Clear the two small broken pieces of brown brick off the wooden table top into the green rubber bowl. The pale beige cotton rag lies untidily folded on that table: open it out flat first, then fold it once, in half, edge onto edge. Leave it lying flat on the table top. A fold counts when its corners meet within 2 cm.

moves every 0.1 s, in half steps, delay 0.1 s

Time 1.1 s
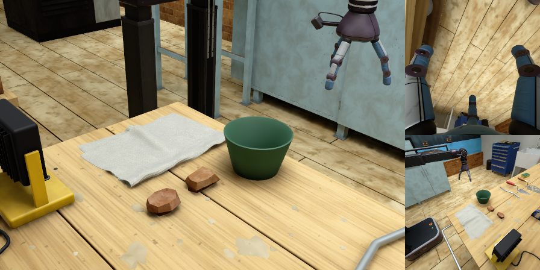C529 R586596494500600500574500567142t500418647i571541647m429541647e576535517

hold
R487500490500502500500t500506500i495497500m505497500
R468500476497506500500t500512500i490494500m510494500
R441500456496510499500t500511500i490494500m510494500
R418500439494514501500t500509499i491495499m509495499
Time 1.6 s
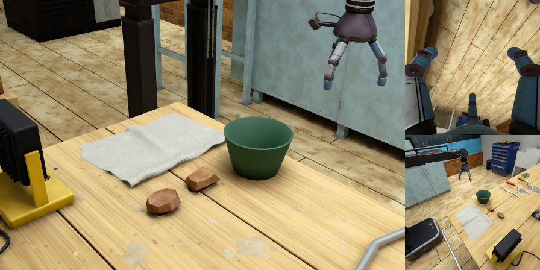C529 R581596491500600499576501565125t500429647i561535647m439535647e573535515

R402500430494516501500t500506500i491495500m509495500
R396500425493518500500t500505500i490495500m510495500
R394500424493518500500t500506500i490494500m510494500
R393498423493518500500t500507500i490494500m510494500
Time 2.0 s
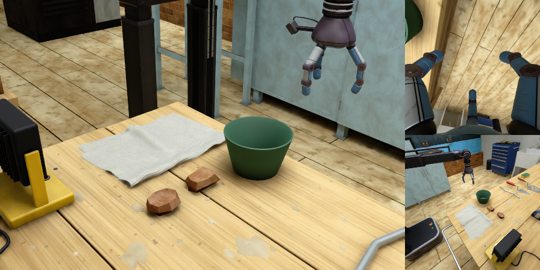C529 R565596479500600495582503557103t500437647i550529647m450529647e558535506

R393498423493518500500t500508500i496498500m504498500
R393498423493518500500t500508500i497498500m503498500
R394498424493518500500t500508500i498499500m502499500
R394498424493518500500t500502500i490494499m510494499
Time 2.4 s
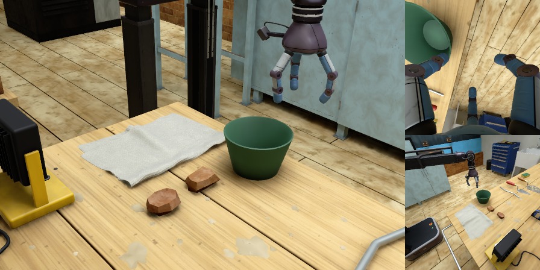C529 R547596466500600492588504548087t500447647i544526647m456526647e542535495

R396498422493516500500t500498500i499499500m501499500
R396498422493516500500t500501500i501500500m499500500
R394498424494518498500t500503500i504502500m496502500
R394498424492518497500
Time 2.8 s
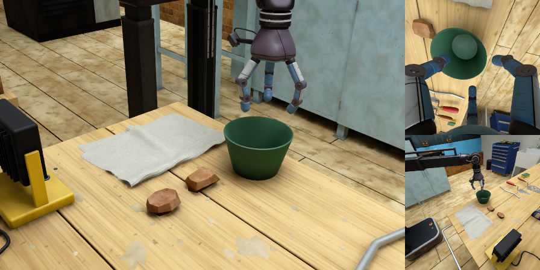C529 R529596452499599488592505539083t500448647i542524647m458524647e527535485

R394498424492518497500
R393498423491518498500
R394498424493518500500
R394498424493518500500
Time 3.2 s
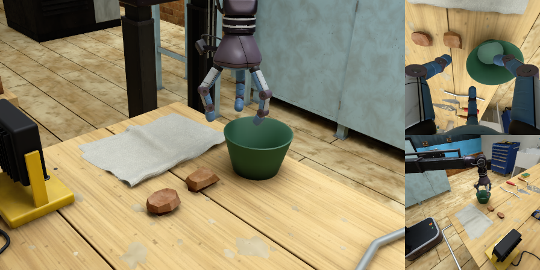C529 R511596439500599484596505528084t500450647i543525646m457525646e511535475

R406498432494516498500
R426498445494512498500
R452498464
R476498482
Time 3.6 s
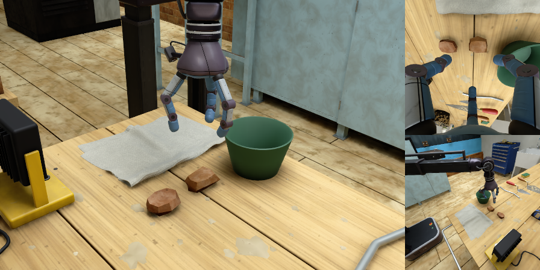C529 R498595429499598481598505521084t500450647i543525646m457525646e499535466

R490500493500502500500
hold
R500500500
hold
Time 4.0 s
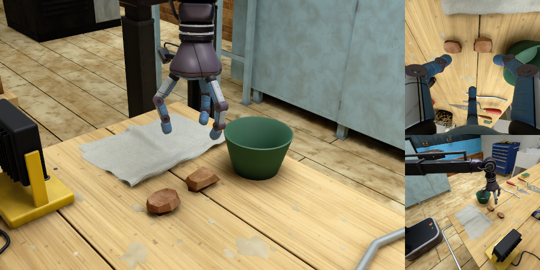C529 R496595428499598481598505520084t500450647i543525646m457525646e498535465

hold
R500510500e500510503
R500528500e499528502
R500548500e500544500
R500562500e498554499
R500570500e500558497
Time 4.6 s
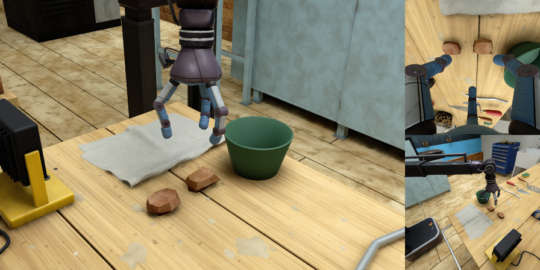C529 R496601428499598481598505520084t500450647i543525646m457525646e498541465

R500570500e500558497
R500566500e500558500
R500554500e501554506
hold
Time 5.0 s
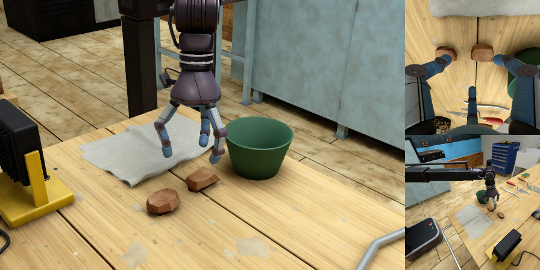C529 R496610428499598481598505520084t500450647i543525646m457525646e498551465

hold
hold
hold
R510502510503500500500
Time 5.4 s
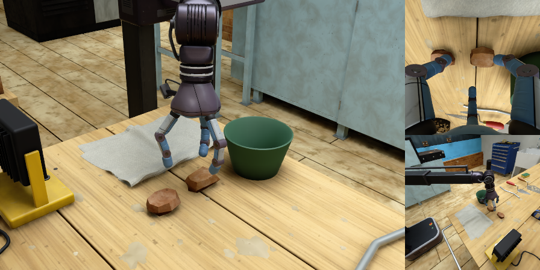C529 R496613428499598481598505520084t500450647i543525646m457525646e498553465

R518504519508500499500
R520504517
R513502510506500499500
R505500504
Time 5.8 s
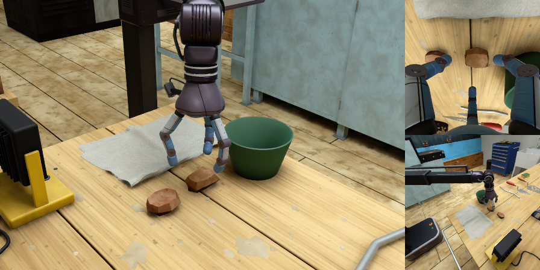C529 R499614431499599484598504520084t500450647i543525646m457525646e500553466

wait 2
R500500500
R500510500e500510500
R500526500e500526500
R500544500e500542500
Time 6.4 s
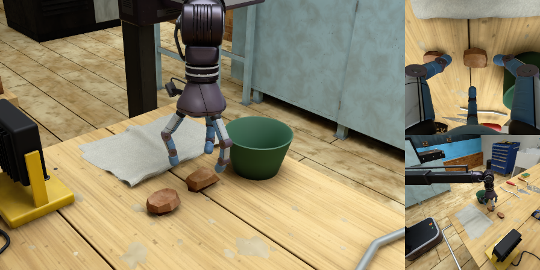C529 R499615431500599485598504520084t500450647i543525646m457525646e500554466

R500552500e500552500
R500548500e500548500
R500532500e500532500
hold
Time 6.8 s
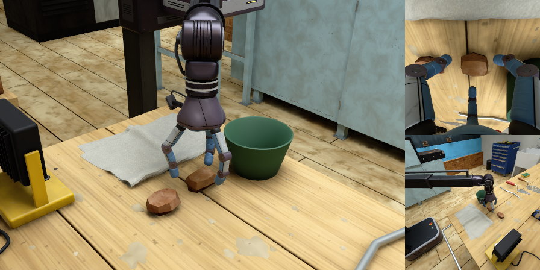C529 R499623431500599485598504520084t500450647i543525646m457525646e500562466

hold
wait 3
R500502500
R500504500
R500506500
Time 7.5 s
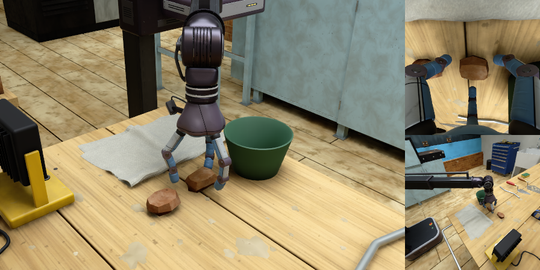C529 R499624431500599485598504520084t500450647i543525646m457525646e500563466

R500508500
R500510500
R500512500
R500500500e500498500
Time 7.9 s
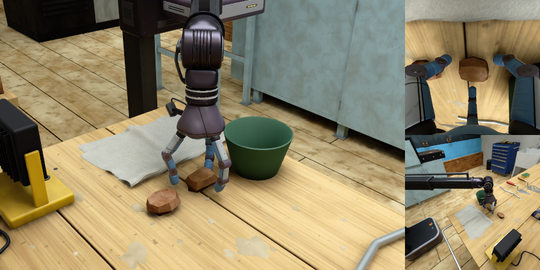C529 R499625431500599485598503520083t500450647i542524646m457525646e500565466

hold
R499496494i503502502
hold
hold
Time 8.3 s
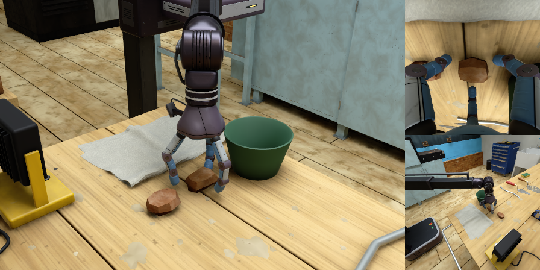C529 R499625431500599485598503520084t500450647i543525646m457525646e500564465

Rt500503500i498499501m503499500
R500500500t500508500i493496500m507496500
Rt500512500i490494500m510494500
Rt500512500i490494500m510494500
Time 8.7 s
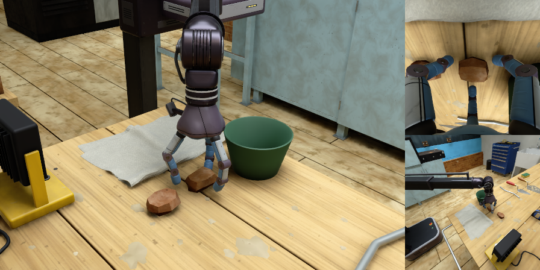C529 R499625431500599485598503520066t500460647i536521647m464521647e500564465

Rt500502500i498499500m502499500
Rt500505499i493496499m507496499
Rt500509497i489494497m511494497
Rt500510498i487493497m512493497
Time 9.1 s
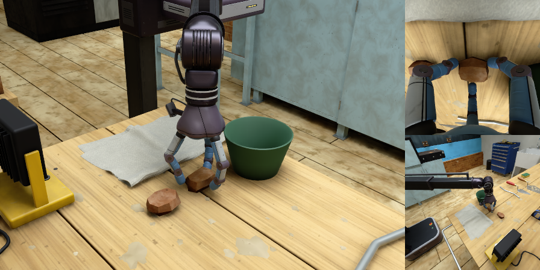C529 R499625431500599485598504520050t500466646i530518646m473515645e500564466

Rt500509498i489493497m509495498
Ri490492497
Ri492492497
Rt500507499i493493498m505498499
Rt500506499i494493498m504498499
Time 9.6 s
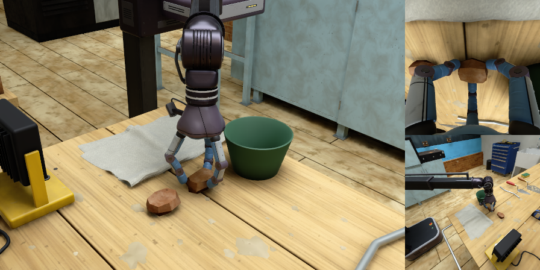C529 R499625431499599484598504520049t500466646i529518646m474515645e500564466

Rt500505499i495494498m503499499
Rt500504499i496495499m501499499
Rt500503499i497495499
Ri498495499m500499500
Ri497495499
Rt500505499i495494498m502499499
R501500506503500500500t500506499i494494498m504498499
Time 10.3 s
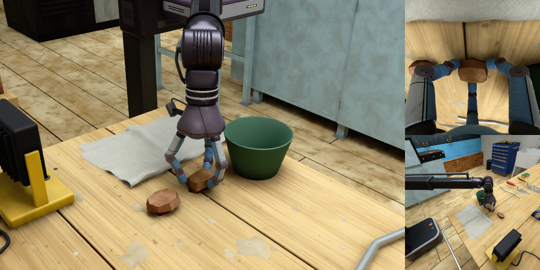C529 R499625431499599485598504520051t500466646i530518646m473515645e500564466

R500502513507500500500
R501502523513500500500
R502504531516500499500t500505499i496495499
R502504534518500499500t500503499i498499500m503498499
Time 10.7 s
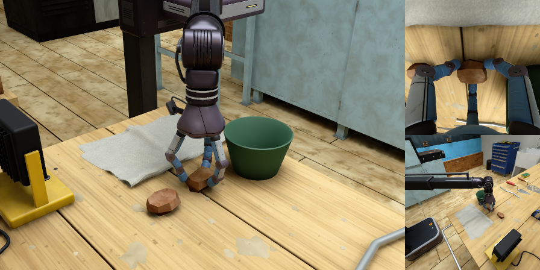C529 R499625434499599490598503520048t500467646i527513645m472516646e500564466

R501502536518500499500t500502500i501502501m502498500
R500502530516500499500t500501500i503504501m501498500
R501500523511500498500t500499500i501503500m501499500
R501500516i501502500m501499500
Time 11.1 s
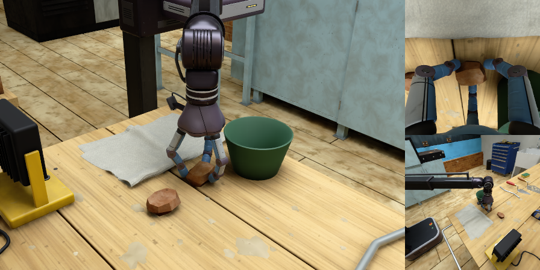C529 R499625439500600498598500520051t500466646i529516646m471517646e500564466

R501500508504500501500
Rt500504499i497498499m505496498
Rt500506499i494496499m508495498
Rt500506499m508495498
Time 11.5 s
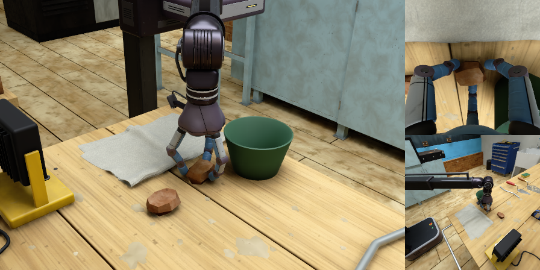C529 R499625440500600500598500520048t500466646i526515645m472517646e500564466

Rt500506499i496498499m507494498
R500502500t500504500i500501500m503495499
R500506500t500502500i501501501m501496500
Ri502502501m501497500
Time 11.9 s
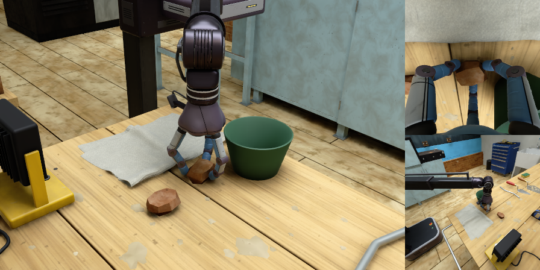C529 R499626441499600500598501520047t500467647i525515645m473518646e501564466

R500506500t500501500i503502501m500497500
Rm500498500
Ri502501500
R500500500m501499500
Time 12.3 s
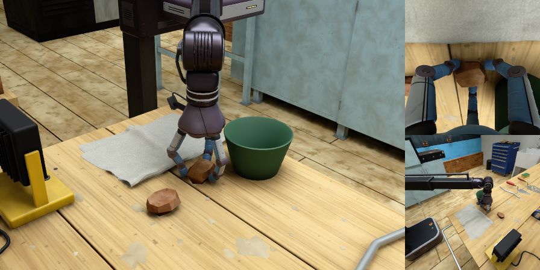C529 R499626441500600500598500520051t500466647i528517646m471518647e500565466

Ri501500500m501499500
Rt500501500i501500500
Rm502498499
Rt500506498i494496498m509494497
Rt500513495i485491494m517489493
Rt500520493i478487490m524485489
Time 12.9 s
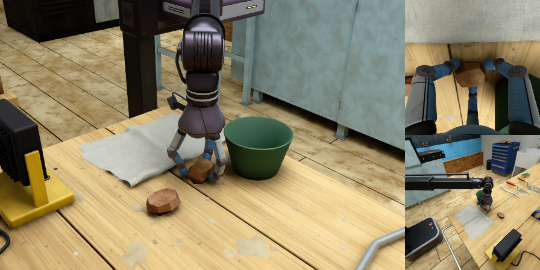C529 R499626441500600500598500520048t500467647i526515645m473517646e500565466

Rt500520493m523484489
Ri482491492
Rt500514495i486493494m514491493
Rt500506500i496498501m502499502
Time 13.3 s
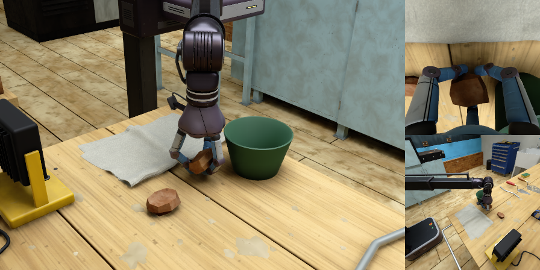C529 R499626440500600500598500520005t500485640i508505637m493504637e500565466

Rt500499503i504502505m494504506
Rt500497503i503502504m497503505
Rt500501502i500500502m501501502
Rt500502501i500500502m502499501
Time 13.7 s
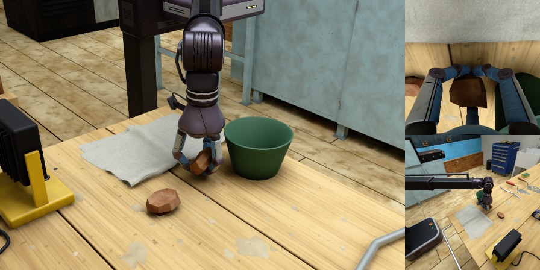C529 R499626440500600500598500520008t500486644i509505642m490506643e500565466

Rt500501501i501501502m500500501
Rt500500501i503502503m499500502
hold
Rt500496502i505503503m495502503
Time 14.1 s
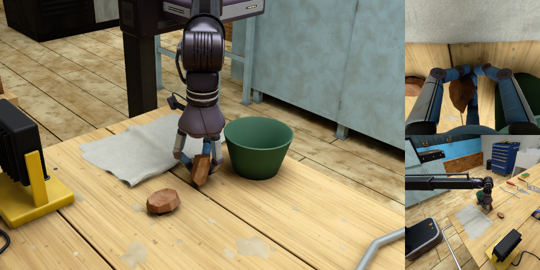C529 R499626441500600500598500520009t500487645i511506644m490507644e500565466

Rt500495501m495502502
Rt500496501
Ri502501500
hold
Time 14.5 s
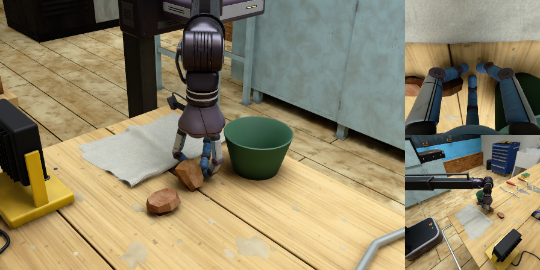C529 R499626441500600500598500520019t500482647i515509646m485509647e500565466

R500492500e498492499
R500500500e500500500
hold
hold
hold
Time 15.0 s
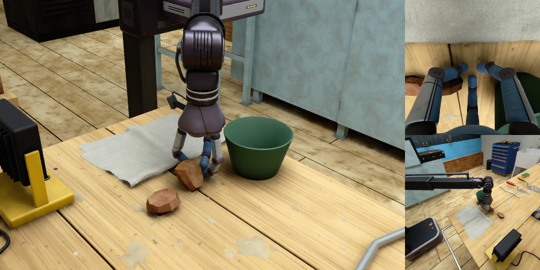C529 R499626441500600500598500520020t500482647i516509646m485509647e500565466

hold
hold
R500498500
R500488500e500488500
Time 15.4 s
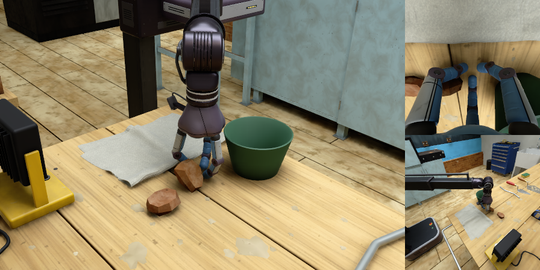C529 R499626441500600500598500520020t500482647i516509646m485509647e500565466

R500472500e500472500
R500456500e500458500
R500448500e500448500
R500454500e500454500
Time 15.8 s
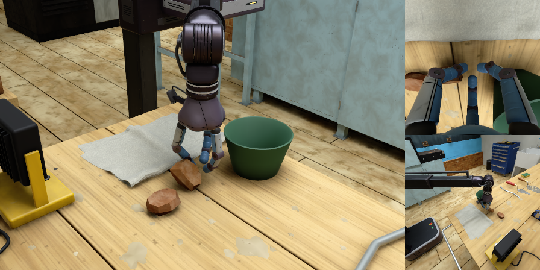C529 R499620441500600500598500520020t500482647i516509646m485509647e500559466

R500470500e500470500
hold
hold
hold
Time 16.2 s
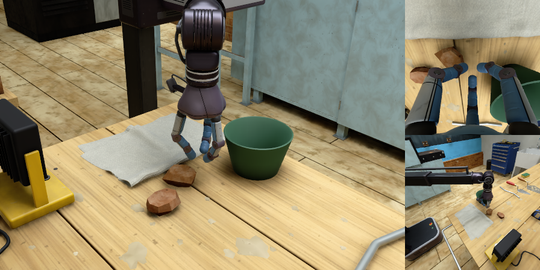C529 R499617441500600500598500520020t500482647i516509646m485509647e500555466

R499500494497508500500t500498500i502501500m498501500
R497500490494516501500t500492500i507504500m493504500
R493500482491528498500t500487500i511506500m488507500
R492500477488536499500t500484500i514508500m485508500
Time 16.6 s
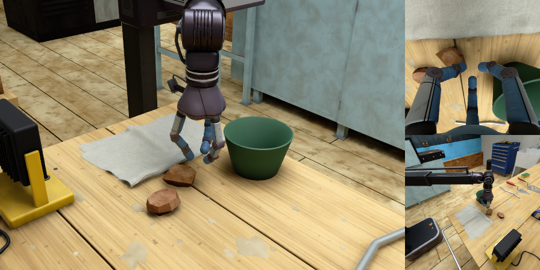C529 R499617439499600498599501513034t500474647i521512646m479512647e500555466

R492498474487540498500t500483500i515509500m484509500
R492498474487540498500t500483500i516509500m484509500
R492498474485540496500t500486500i514508500m487508500
R490498473485540496500
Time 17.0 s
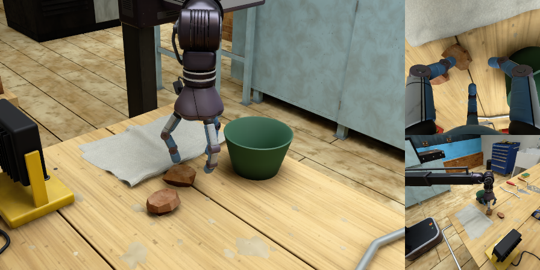C529 R497616434499600490599500490076t500453647i539523647m460523647e499555466

R490496473486542495500
R490496473486542495500m498501500
R492494474488540493500
R492494474486538492500
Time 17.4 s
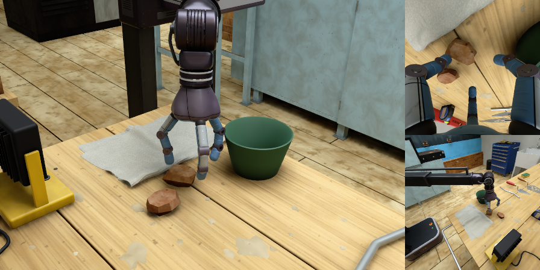C529 R496616429499598482593494464085t500450647i544525646m456525647e498555466

R493494480488532493500
R495496484491526496500
R497498490
hold
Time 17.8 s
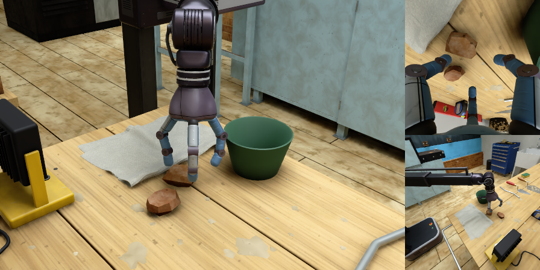C529 R495615426499597477587490452085t500450647i544525646m456525647e497555466

R498500499498502499500
R500500500
hold
hold
